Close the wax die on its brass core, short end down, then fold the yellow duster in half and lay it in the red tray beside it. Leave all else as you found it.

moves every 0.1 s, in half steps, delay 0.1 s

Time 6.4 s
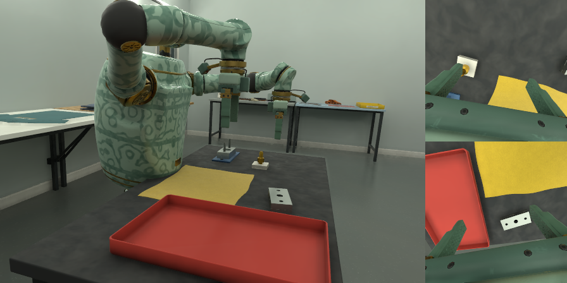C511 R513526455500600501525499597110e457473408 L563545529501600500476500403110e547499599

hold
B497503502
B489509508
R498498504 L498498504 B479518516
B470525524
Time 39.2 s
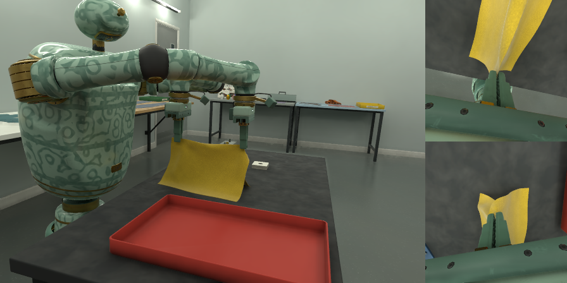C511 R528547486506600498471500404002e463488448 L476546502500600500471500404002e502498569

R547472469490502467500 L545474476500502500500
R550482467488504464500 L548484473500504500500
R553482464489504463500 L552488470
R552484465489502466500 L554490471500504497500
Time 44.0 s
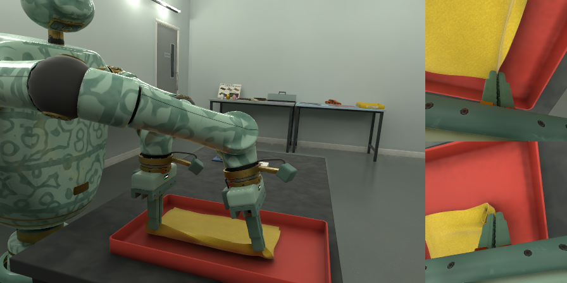C511 R525577384525596492469500405002e446503365 L473577401500600501469501405002e477521473

R492520476 L492520476
L495512486
R498502497
hold
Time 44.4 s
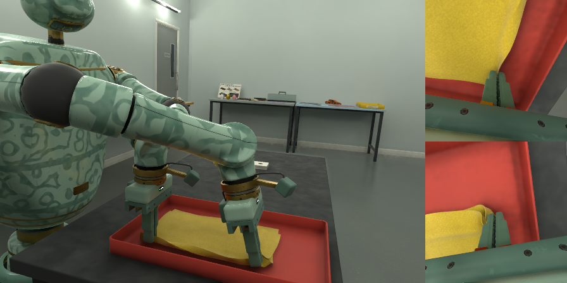C511 R524580381525597492469500405002e445505363 L472580398500600500469500405002e474523470

hold
R500498500500500500523 L499498498500500500523
R500496500
L500496500
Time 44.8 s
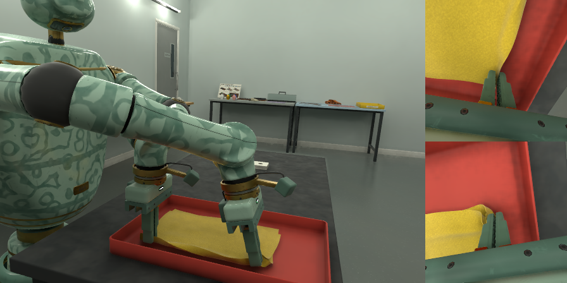C511 R524579381525597492469500405025e445504363 L472580398500600500469500405025e474523470

R498492501 L498492501
R498476501 L498476501
R498456501 L498458501
R499432506 L499432506
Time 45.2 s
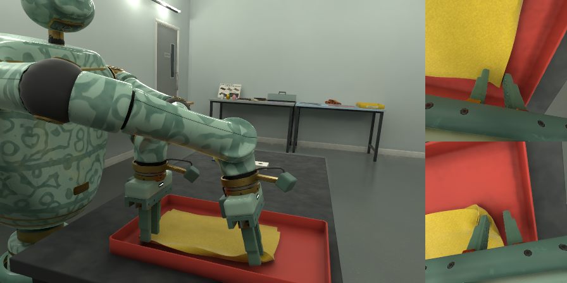C511 R524575381525597492469500405025e444502362 L472576398500600500469500405025e475520470

R500412513 L500414513
R499402528 L499404528e525446523
R497402542 L497402542
R495410549 L496408551
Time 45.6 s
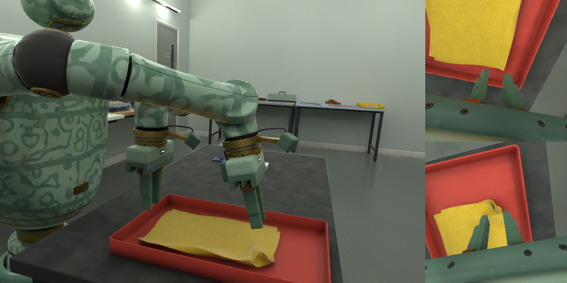C511 R524556386525596492470500405025e444491363 L471557403501600499469500405025e480509475

R497418548 L497418548
R496438538 L496438538
R497458525 L498458527
R499480511 L498480514
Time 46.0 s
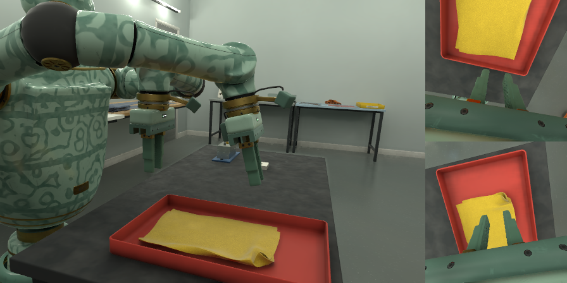C511 R523543394525597492469499405025e444483367 L471544411501600499469500405025e484499482

hold
L498498501
R498500501502502499500
hold
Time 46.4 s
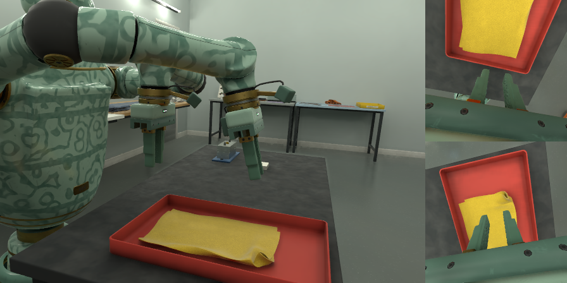C511 R524542394525597492469500405025e444483368 L471543411500600500469500405025e484498482

R497498500500500500500
hold
hold
R496520501500500500494
R493546500500500500484
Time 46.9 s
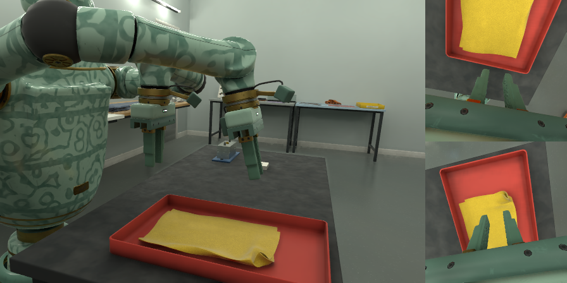C511 R523542394525597492469500405024e444483367 L471543412500600500469500405025e484498482

R487576500
R483594498500500500492
R483600498
R488596497
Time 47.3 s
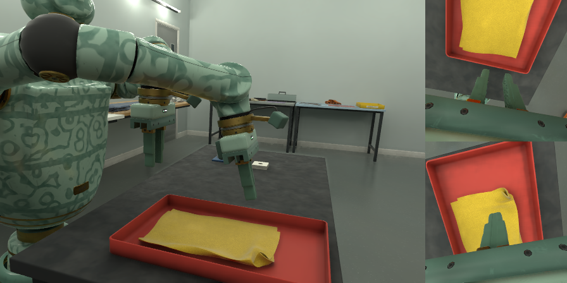C511 R521559394524597492469500405000e444492364 L471543411500600500469500405025e484498482

R495586496
R500576493
R508556484
R516536475
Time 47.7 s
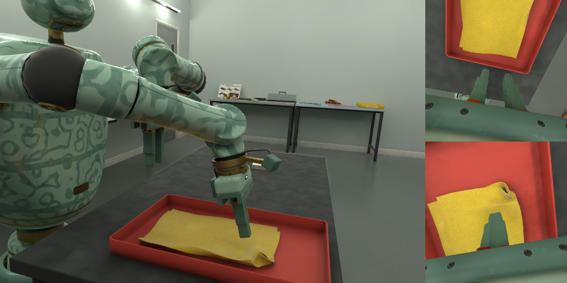C511 R520576393524597492469500405000e445502364 L471543412500600500469500405025e484498482

R523516467
R526504465
R526498462
R526498462
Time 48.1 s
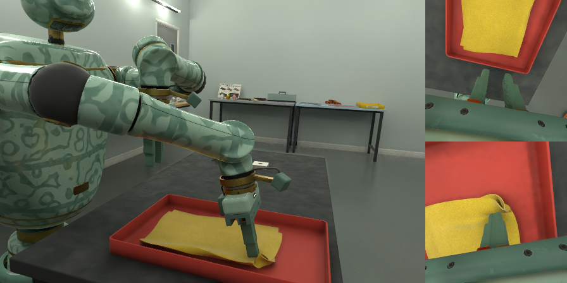C511 R526580385524597492469500405000e446505366 L471543412500600500469500405025e484498482

R528498461
R525494463
R516474472
R507450487499500498510
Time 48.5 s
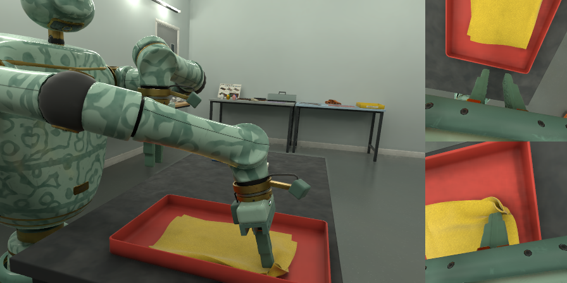C511 R531579378524597492469500405000e448507369 L471543411500600500469500405025e484498482

R497428502499500498506
R487414520500500500513
R479406539
R475406552500500500526
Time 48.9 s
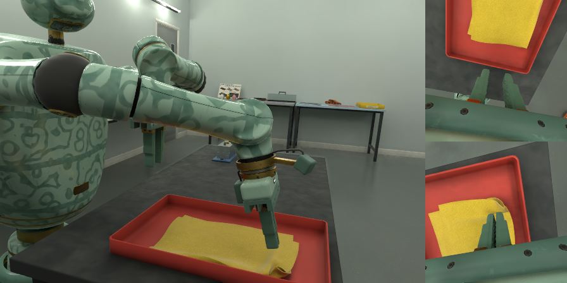C511 R530564380525596492469500405023e446496366 L471543411500600500469500405025e484498482

R473410561
R475416559501500502507
R479434549
R486456534
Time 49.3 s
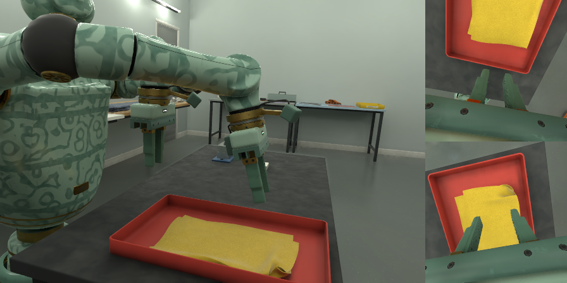C511 R525546391525596492469500405050e444485366 L471543412500600500469500405025e484498482

R491478517
hold
R498498501
hold
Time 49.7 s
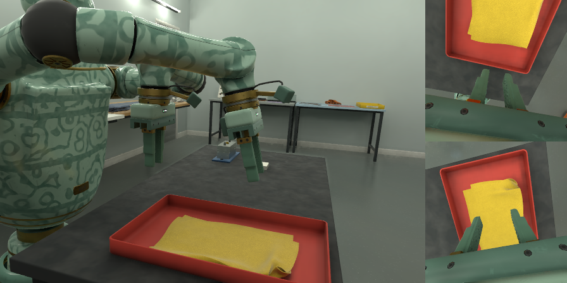C511 R523542394525597492469500405050e444483367 L471543411500600500469500405025e484498482

hold
hold
hold
hold
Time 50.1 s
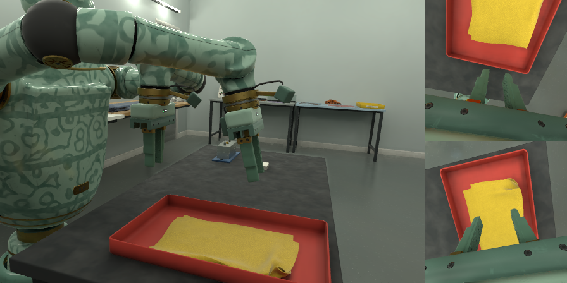C511 R523542394525597492469500405050e444483367 L471543411500600500469500405025e484498482

hold
hold
hold
hold
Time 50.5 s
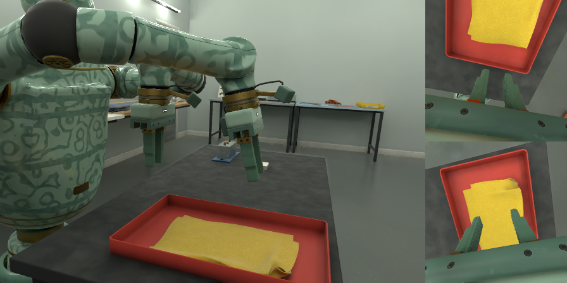C511 R523542394525597492469500405050e444483367 L471543411500600500469500405025e484498482

done
